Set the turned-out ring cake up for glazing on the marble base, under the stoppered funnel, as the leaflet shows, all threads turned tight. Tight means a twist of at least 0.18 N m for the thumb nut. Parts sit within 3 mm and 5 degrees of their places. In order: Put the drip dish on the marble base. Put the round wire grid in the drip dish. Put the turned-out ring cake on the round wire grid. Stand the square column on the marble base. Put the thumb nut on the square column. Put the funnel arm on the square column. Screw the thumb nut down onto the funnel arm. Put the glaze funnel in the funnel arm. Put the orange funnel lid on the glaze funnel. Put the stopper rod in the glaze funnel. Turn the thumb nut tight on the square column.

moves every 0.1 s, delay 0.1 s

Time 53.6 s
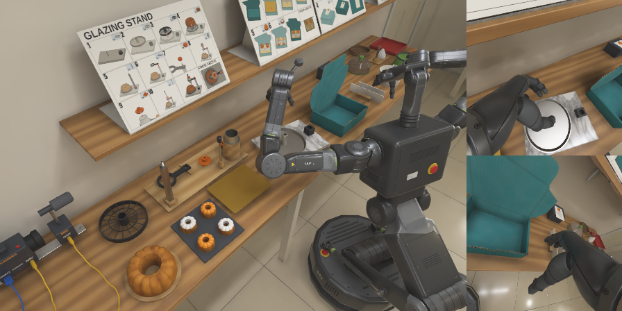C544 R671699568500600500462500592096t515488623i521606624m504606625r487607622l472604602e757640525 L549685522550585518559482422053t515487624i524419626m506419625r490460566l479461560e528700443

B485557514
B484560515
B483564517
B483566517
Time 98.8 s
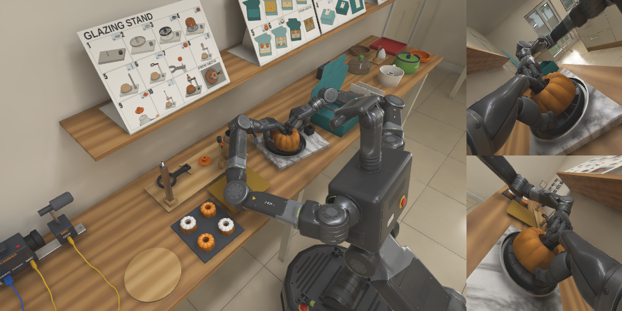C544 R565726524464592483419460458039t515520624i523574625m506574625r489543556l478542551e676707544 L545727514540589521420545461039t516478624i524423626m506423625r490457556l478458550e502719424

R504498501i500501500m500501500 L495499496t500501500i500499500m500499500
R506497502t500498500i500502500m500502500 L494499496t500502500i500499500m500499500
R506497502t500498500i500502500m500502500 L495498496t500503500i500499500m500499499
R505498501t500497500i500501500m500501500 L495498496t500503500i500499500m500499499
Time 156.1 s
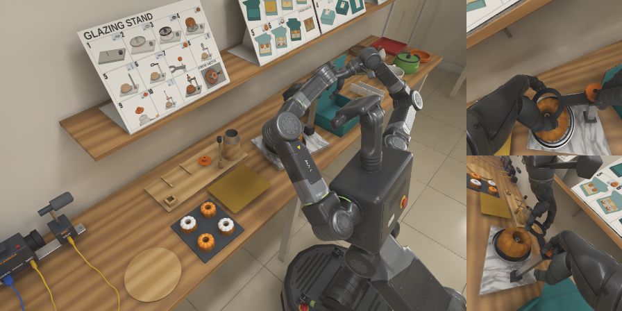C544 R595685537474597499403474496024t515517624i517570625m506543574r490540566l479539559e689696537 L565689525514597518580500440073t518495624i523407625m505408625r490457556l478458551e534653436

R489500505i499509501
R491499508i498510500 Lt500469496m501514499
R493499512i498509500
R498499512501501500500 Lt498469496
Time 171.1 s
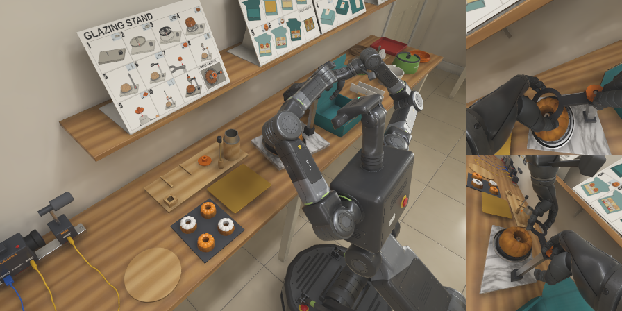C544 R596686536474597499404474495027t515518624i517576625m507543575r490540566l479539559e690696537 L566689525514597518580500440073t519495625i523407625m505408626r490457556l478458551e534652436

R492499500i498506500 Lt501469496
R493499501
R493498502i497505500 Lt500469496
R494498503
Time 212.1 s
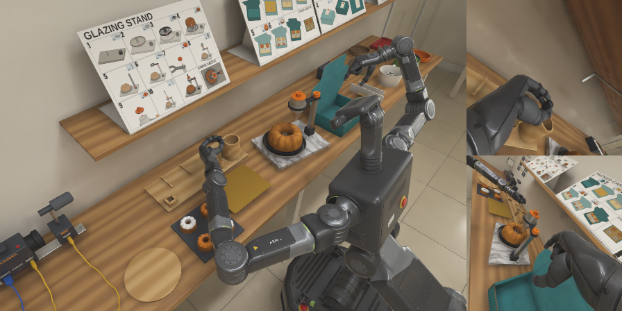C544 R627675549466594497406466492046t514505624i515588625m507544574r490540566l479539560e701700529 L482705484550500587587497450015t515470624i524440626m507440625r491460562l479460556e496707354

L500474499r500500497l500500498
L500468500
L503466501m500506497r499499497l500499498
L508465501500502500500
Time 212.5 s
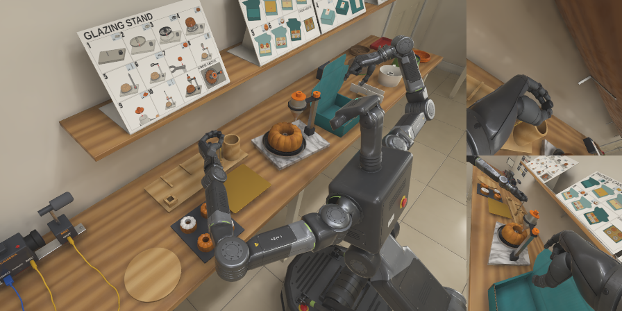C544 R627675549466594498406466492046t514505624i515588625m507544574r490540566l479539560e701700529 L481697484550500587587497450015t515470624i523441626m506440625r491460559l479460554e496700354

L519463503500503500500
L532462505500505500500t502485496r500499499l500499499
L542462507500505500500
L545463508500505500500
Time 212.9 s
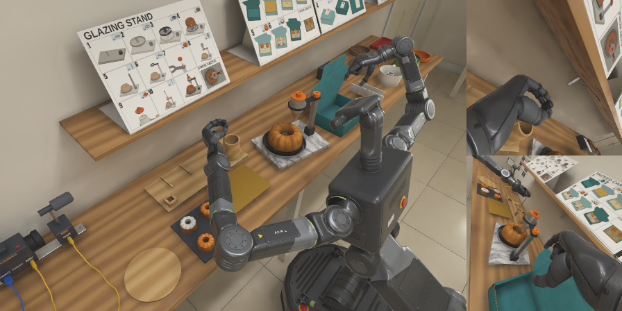C544 R627675549466594498406466492046t514505624i515588625m507544574r490540566l479539560e701700529 L488684486553500585585497447015t515470624i523441626m506440625r490459557l478459552e497687355

L545462509501506500500r500499499
L544462510501507500500
L544462511501508500500
L544462513501508500500
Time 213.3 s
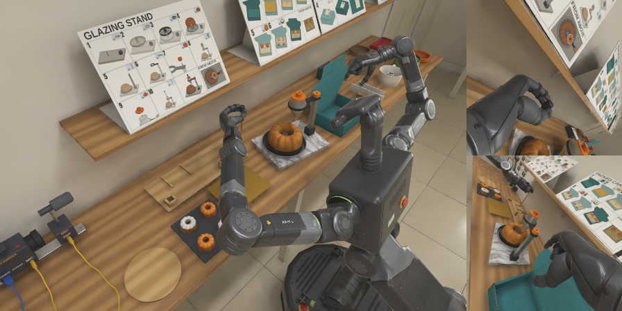C544 R627675549466594497406466492046t514505624i515588625m507544574r490540566l479539560e701700529 L506670490559499580580497441015t515470624i523441626m506440625r490458556l478459551e501672359

L544462515501509500500
L542462517501510500500
L539463520501511500500e499490529
L537463524501512499500e494499537
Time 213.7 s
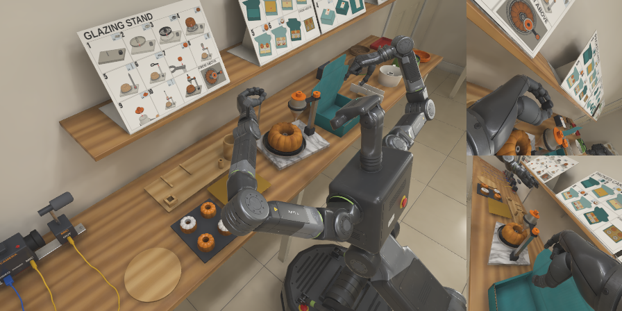C544 R627675549466594497406466492046t514505624i515588625m507544574r490540566l479539560e701700529 L523655496568499573573498432015t515470624i523441626m506440625r490458556l478459551e504661366

L536464528501512499500
L536465531501510499500
L539470532502509499500
L542474532502508499500
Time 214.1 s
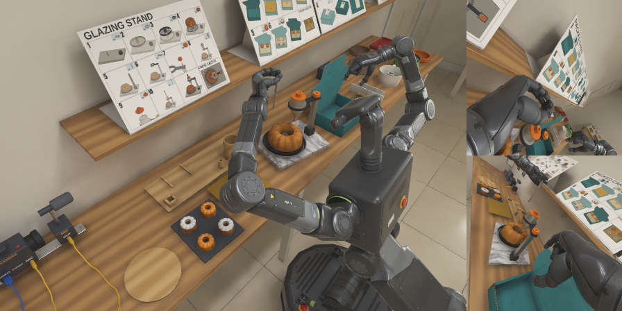C544 R627675549466594497406466492046t514505624i515588625m507544574r490540566l479539560e701700529 L537642507579498562561498421015t515470624i523441626m506440625r490458556l478459551e503660382

L542482531501507499500
L541488529501506500500
L536494524501505500500
L528498518501503499500
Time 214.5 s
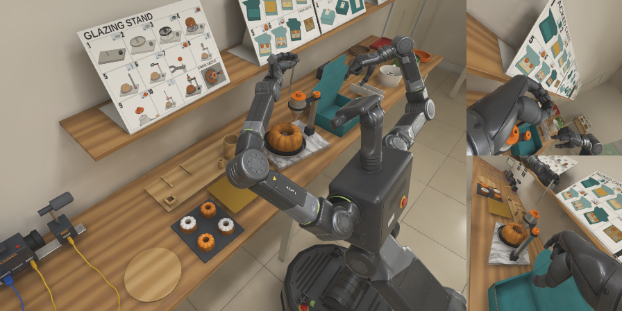C544 R627675549466594497406466492046t514505624i515588625m507544574r490540566l479539560e701700529 L554634519585497553553499415015t515470624i523441626m506440625r490458556l478459551e507656399

L518499510500502499500
L508499503
L502499499500500500500
hold
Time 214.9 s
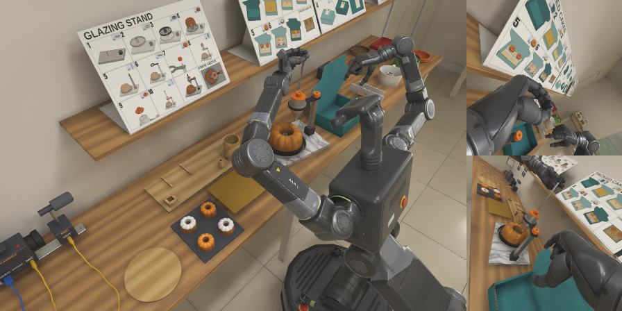C544 R627675549466594497406466492046t514505624i515588625m507544574r490540566l479539560e701700529 L562634525587496550550499413015t515470624i523441626m506440625r490458556l478459551e510655407

hold
hold
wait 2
L500499497
hold
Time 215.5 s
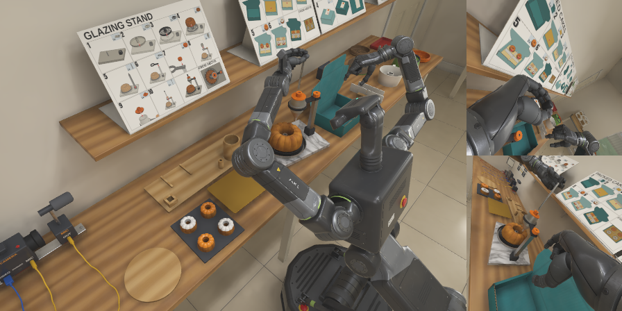C544 R627675549466594497406466492046t514505624i515588625m507544574r490540566l479539560e701700529 L562634525586496550550499414015t515470624i523441626m506440625r490458556l478459551e510655407

hold
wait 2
L499500498501500498500t503486496i499510496r500499500l500500499
L499502497501500496500
L499504497501500496500
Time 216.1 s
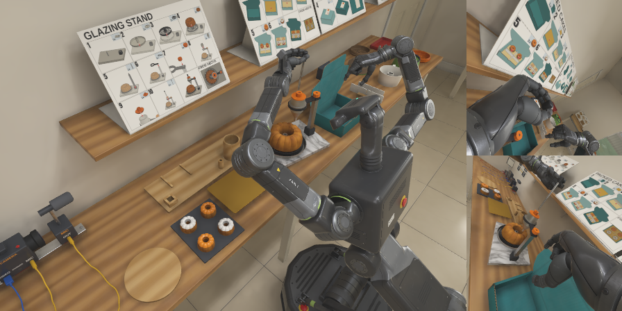C544 R627675549466594497406466492046t514505624i515588625m507544574r490540566l479539560e701700529 L562634525586495550550499414015t515470624i524441625m506440625r490458556l478458551e510655406

L500504497
L500505498
L501505498
L500505499
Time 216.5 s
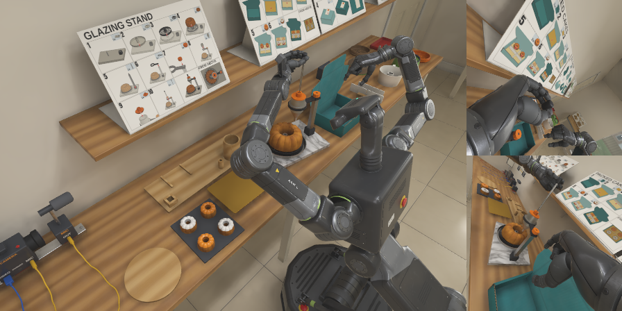C544 R627675549466594497406466492046t514505624i515588625m507544574r490540566l479539560e701700529 L561636524586492550550498414015t515470624i524441625m506440625r490457556l478459551e509655406

L500505498
L500505498
L501503498
hold
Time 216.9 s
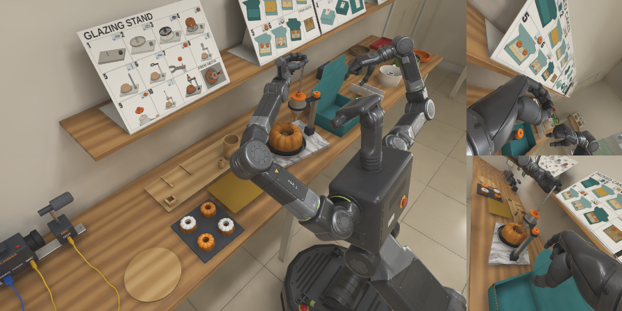C544 R627675549466594497406466492046t514505624i515588625m507544574r490540566l479539560e701700529 L561639524586492550550498414015t515470624i524441625m506440625r490457556l478459551e509656405

hold
hold
L500508499
L500517499
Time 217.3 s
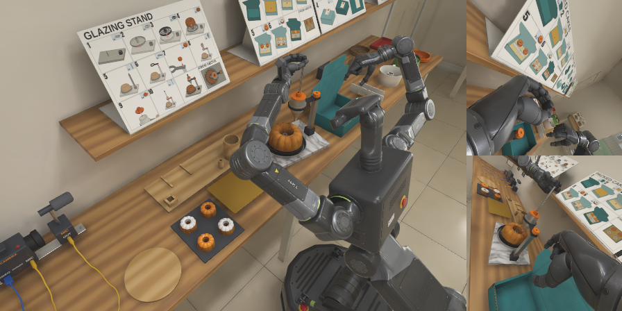C544 R627675549466594497406466492046t514505624i515588625m507544574r490540566l479539560e701700529 L562639524586492550550498414015t516470624i524441625m506440625r490457556l478459551e509656406

L500526499
L501528498
L501530499
L501530499
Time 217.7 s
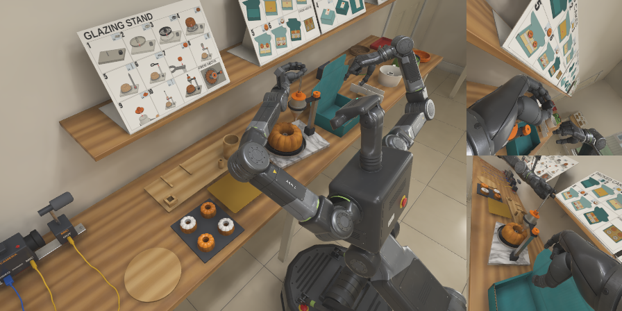C544 R627675549466594497406466492046t514505624i515588625m507544574r490540566l479539560e701700529 L562649525586492550550497414015t516470624i524441625m506440625r490457556l478459551e507658406

L501531499
L501529499
L500526499
L501520499
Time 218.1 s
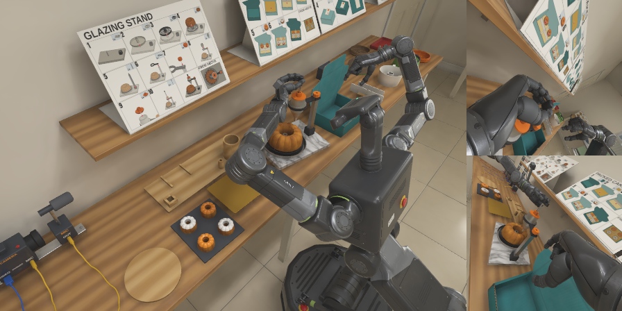C544 R627675549466594497406466492046t514505624i515588625m507544574r490540566l479539560e701700529 L562661525586492550550498414015t516470624i524441625m506440625r490457556l478459551e505662407

L500512499
L501504498
hold
hold
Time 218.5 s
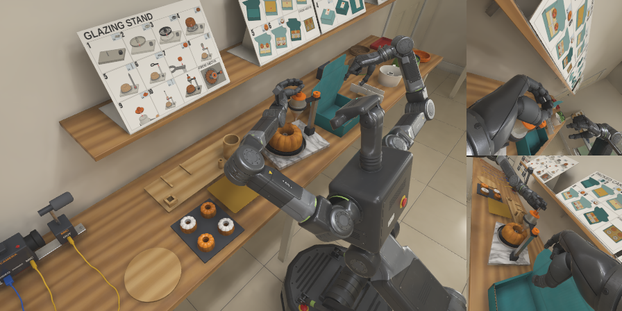C544 R627675549466594497406466492046t514505624i515588625m507544574r490540566l479539560e701700529 L562666525586492550550498414015t516470624i524441625m506440625r490457556l478459551e504664408

Lm500505498
L500500499
L500502499
L500504499
L500505498
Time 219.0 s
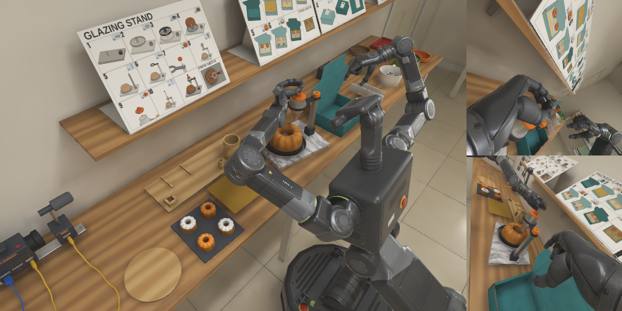C544 R627675549466594497406466492046t514505624i515588625m507544574r490540566l479539560e701700529 L562667525586492550550498414015t516470624i524441625m507440625r490457556l478459551e504664408

L501505498
L500505498
L501505499
L500498499
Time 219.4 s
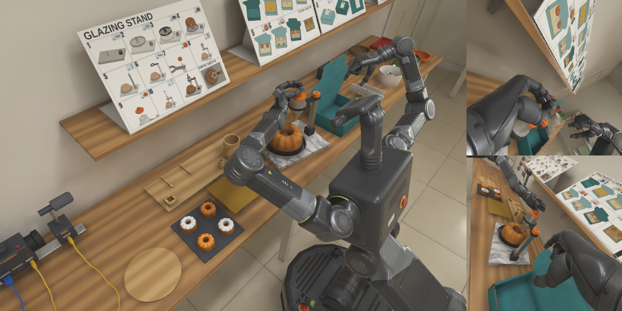C544 R627675549466594497406466492046t514505624i515588625m507544574r490540566l479539560e701700529 L562668525586491550550498414015t516470624i525441625m507440625r490457556l478459551e504665408

hold
hold
hold
Lt499485496m499504499
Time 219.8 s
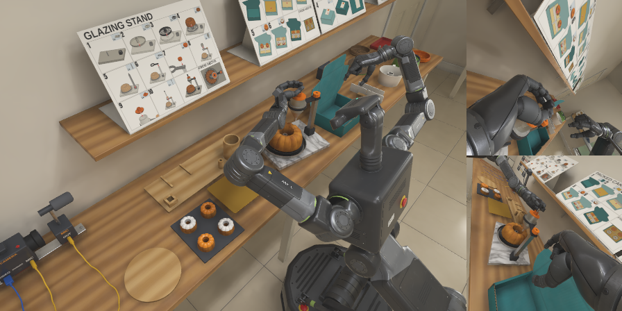C544 R627675549466594497406466492046t514505624i515588625m507544574r490540566l479539560e701700529 L562668525586492550550497413014t517471624i525442625m506441624r490457556l478459551e504665408

hold
L500498498
L500496498
L500495498
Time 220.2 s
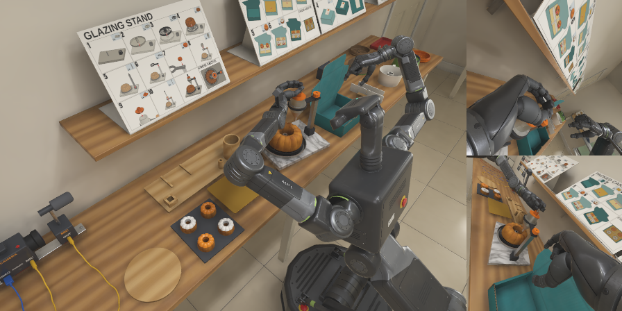C544 R627675549466594497406466492046t514505624i515588625m507544574r490540566l479539560e701700529 L562668525586492550550497414014t517471625i524442625m506441625r490457556l478459551e504665408

L500495499
L500497499
hold
Lt500488497i498508497m501503499
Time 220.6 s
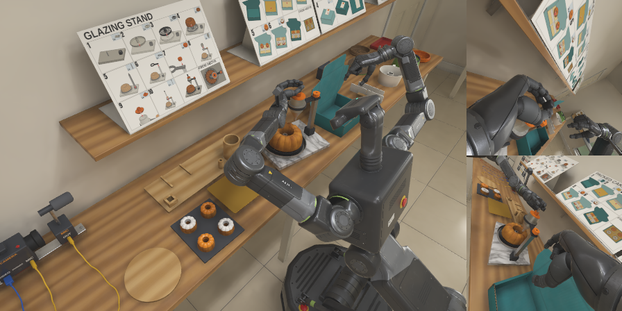C544 R627675549466594497406466492046t514505624i515588625m507544574r490540566l479539560e701700529 L562667525586492550550497414014t516470625i524442625m506440625r490457556l478459551e504664408

Lt499490498i498507498m501502499
L500501498
L500503498500500499500
L499505499
L500505499
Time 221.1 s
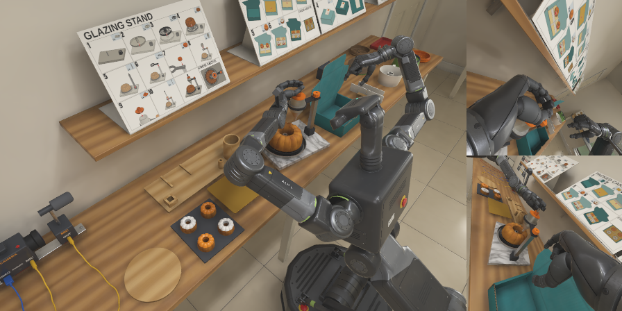C544 R627675549466594497406466492046t514505624i515588625m507544574r490540566l479539560e701700529 L562668525586492550550497414015t516471625i524442625m507440625r490457556l478459551e504665408

L500505499
L500499498
Lt499488496m499503499
L500497499
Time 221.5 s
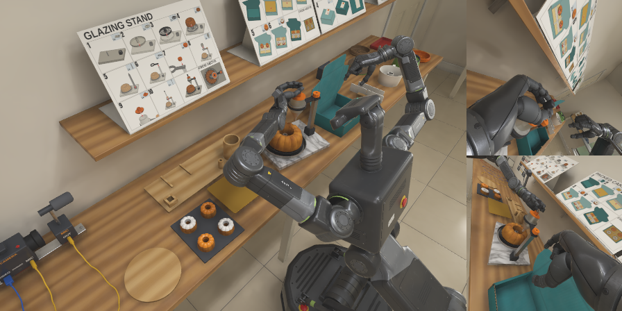C544 R627675549466594498406466492046t514505624i515588625m507544574r490540566l479539560e701700529 L562669525586491550550497414015t516471625i524441625m507440625r490457556l478459551e504666408

hold
Lt499489497m500503499
hold
L500498498t500487497i498509497
L500495498t500486496m500504498
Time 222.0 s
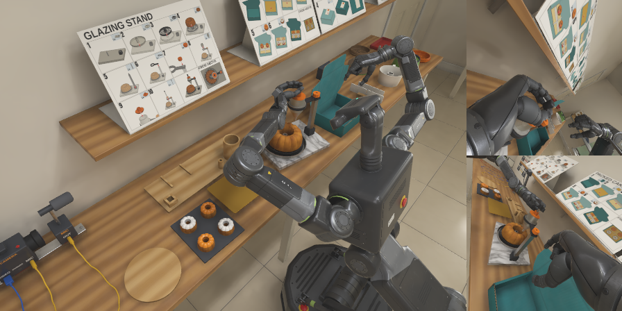C544 R627675549466594497406466492046t514505624i515588625m507544574r490540566l479539560e701700529 L562669525586491550550497414014t515470624i524441625m506440625r490457556l478459551e504665408

L500493498
hold
L500496498m500504499
hold
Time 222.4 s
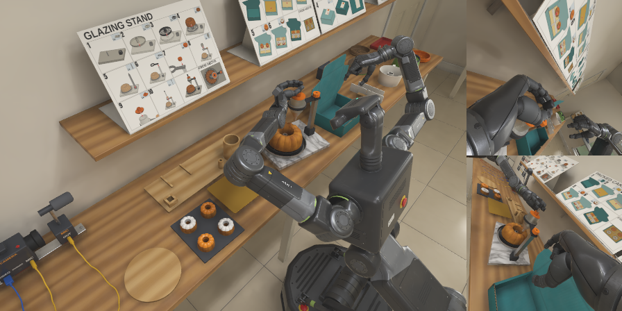C544 R627675549466594497406466492046t514505624i515588625m507544574r490540566l479539560e701700529 L562667525586491550550497414014t515470624i523442625m506440625r490457556l478459551e504665408

hold
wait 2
L500500499499500500500
L499502501498500501500
L499503502497500501500
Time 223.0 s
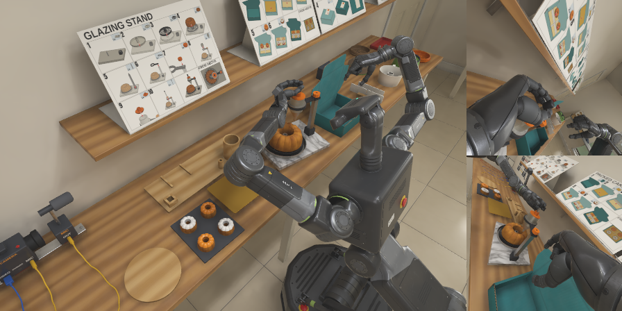C544 R627675549466594497406466492046t514505624i515588625m507544574r490540566l479539560e701700529 L562667525586491550550496414014t515470624i523441625m506440625r490457556l478459551e504664408

L499504501
L500505499
L500506498
L500499498
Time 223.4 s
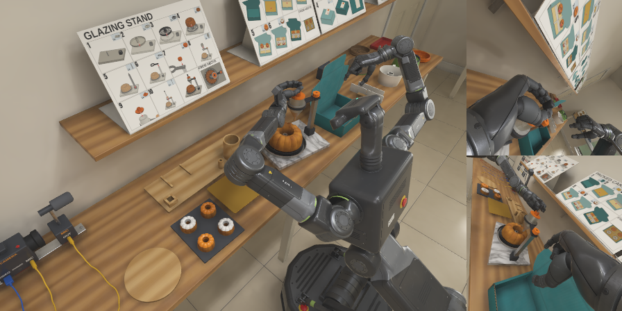C544 R627675549466594497406466492046t514505624i515588625m507544574r490540566l479539560e701700529 L562669526586493550550494414014t515470624i523441625m506440625r490457556l478459551e504664408

L500498499
hold
hold
hold
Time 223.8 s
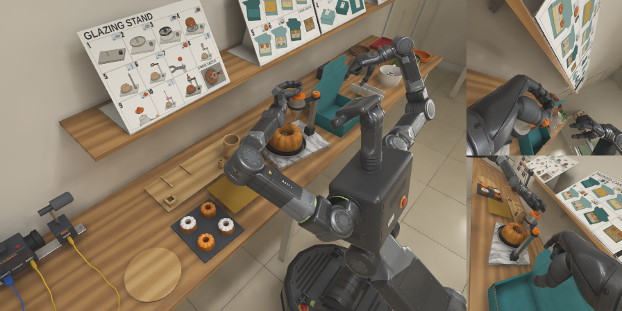C544 R627675549466594497406466492046t514505624i515588625m507544574r490540566l479539560e701700529 L562669526586493550550494414014t516470624i523441625m506440625r490457556l478459551e504665408

hold
L500495498
L500493498
L500493498
Lt499490498i499507498m500502499
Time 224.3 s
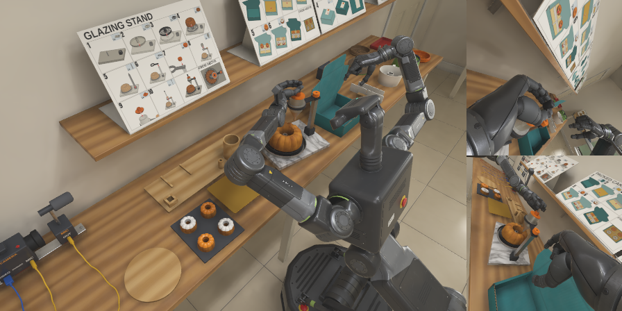C544 R627675549466594497406466492046t514505624i515588625m507544574r490540566l479539560e701700529 L562667526586493550550494414014t515470624i523441625m506440625r490457556l478459551e505664408

hold
Lt500490498
hold
L499500499501500499500t500488497i499507497m500503499
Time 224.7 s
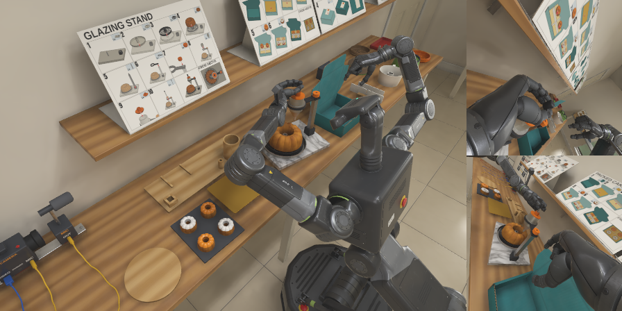C544 R627675549466594497406466492046t514505624i515588625m507544574r490540566l479539560e701700529 L562667526586493550550494414014t515470625i523442626m506440625r490457556l478459551e505664408

L498501499502500498500
L497503499503500498500i499508497
L498504499t501486496m500504498
L500505499501500499500i498509497
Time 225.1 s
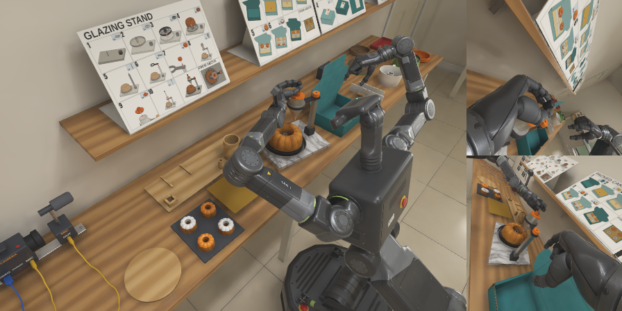C544 R627675549466594497406466492046t514505624i515588625m507544574r490540566l479539560e701700529 L561668526586490550550495414014t515470625i524442625m506440625r490457556l478459551e503666409

L501506498
L501505498
L500498499t499486496
hold
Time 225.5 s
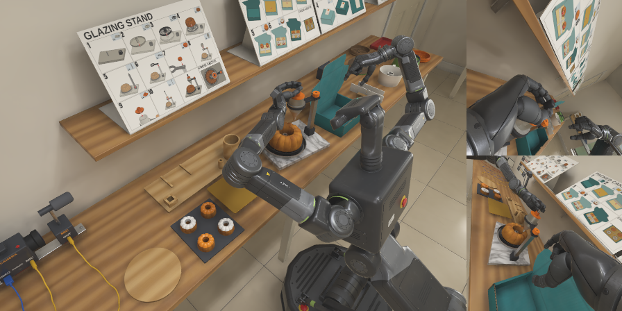C544 R627675549466594498406466492046t514505624i515588625m507544574r490540566l479539560e701700529 L561669526586489550550496414014t517470625i523441625m506441625r490457556l478459551e503668409

hold
hold
hold
hold
L500495498
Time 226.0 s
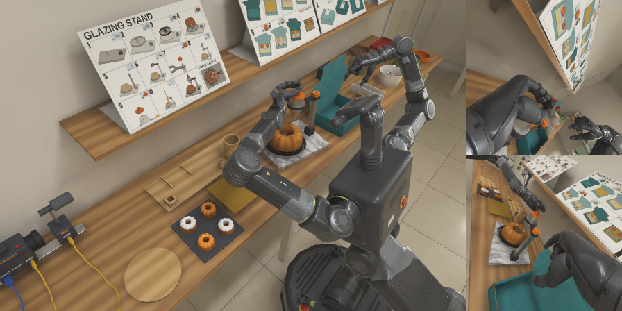C544 R627675549466594497406466492046t514505624i515588625m507544574r490540566l479539560e701700529 L561669526586490550550495414014t516470625i523441625m506441625r490457556l478459551e503667409

L500492498
hold
hold
hold
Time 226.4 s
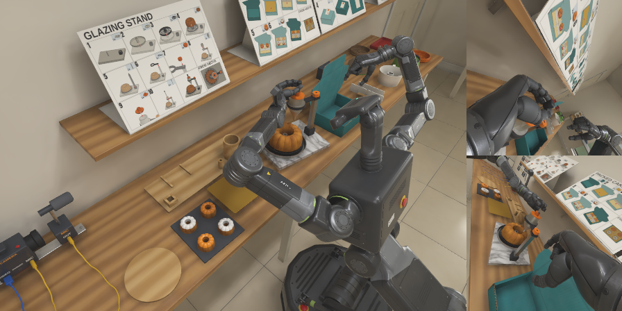C544 R627675549466594497406466492046t514505624i515588625m507544574r490540566l479539560e701700529 L561667526586490550550495414014t515470625i523441625m506441625r490457556l478459551e503666409

hold
L499500498500500502500t498491497i499507497m500501500
L499501498500500504500t498490497
L500503498t499488496i499508497m500502499
L500505499t499487496m500503499
L501506499t499486496i499509497
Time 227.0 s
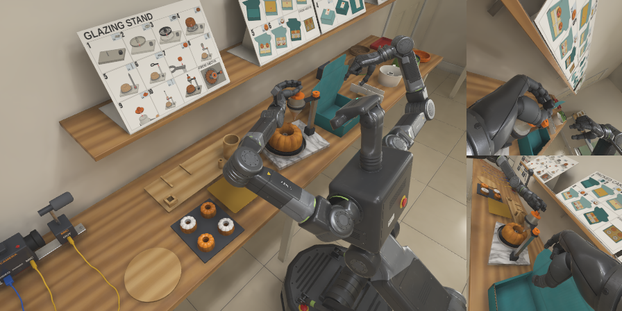C544 R627675549466594497406466492046t514505624i515588625m507544574r490540566l479539560e701700529 L561668526586493550550497414014t515470624i524441625m506440625r490457556l478459551e503666408

L500505499
L500499498m500503499
hold
L500498499
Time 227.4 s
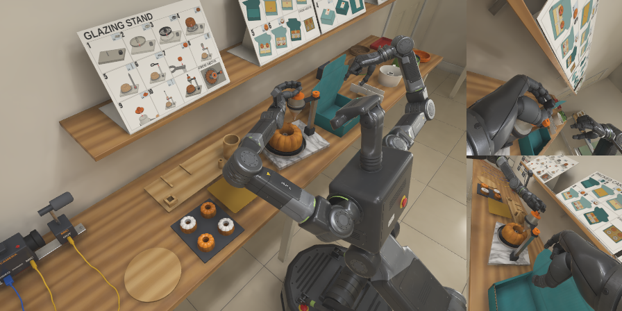C544 R627675549466594498406466492046t514505624i515588625m507544574r490540566l479539560e701700529 L561669526586493550550497414013t516469624i524441625m506441625r490457556l478459551e503667409

hold
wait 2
L501495498
L500493498
L500493498
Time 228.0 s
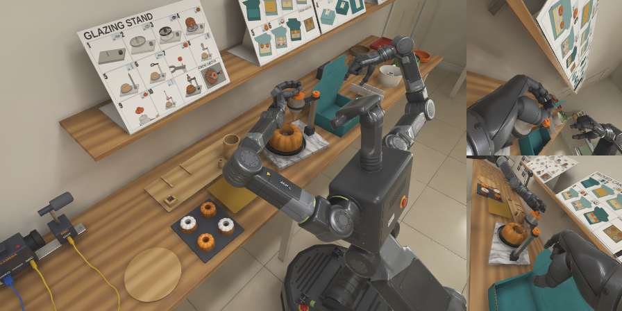C544 R627675549466594497406466492046t514505624i515588625m507544574r490540566l479539560e701700529 L561669526586493550550497414013t515469624i524441625m506441625r490457556l478459551e503667409

hold
hold
hold
hold
L500500500500500498500
